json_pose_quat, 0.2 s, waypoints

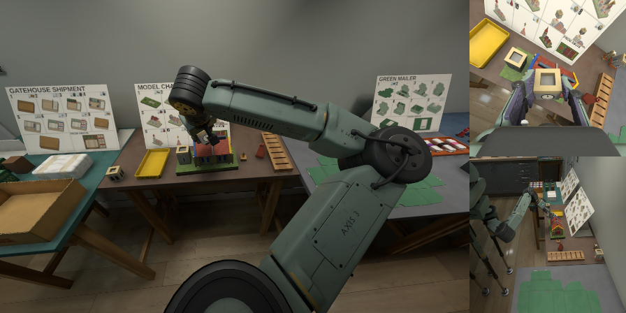R 698 63 1040, 62 6 -78, 43 -86 28, 44. Base. Head -5 43. Camera 239 -7 1345, 73 -6 -68, -9 -100 0
{"arm": {"position": [0.698, 0.063, 1.040], "rotation": [0.059, 0.908, 0.258, 0.324], "gripper": 0.044}, "base": [0.000, 0.000, 0.000], "head": [-0.089, 0.746]}

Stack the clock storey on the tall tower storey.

{"arm": {"position": [0.717, 0.116, 1.040], "rotation": [0.022, 0.900, 0.135, 0.415], "gripper": 0.034}, "base": [0.001, 0.000, 0.000]}
